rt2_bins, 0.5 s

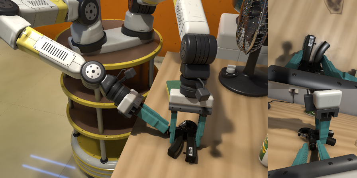R 726 -127 25, 69 56 -46, 72 -57 39, 30. L 798 -101 21, 20 -16 -97, -61 -79 0, 60. Camera 1170 -463 551, -72 38 -58, 46 89 1

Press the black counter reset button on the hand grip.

0 136 106 147 132 143 128 186 128 128 128 128 128 128 138
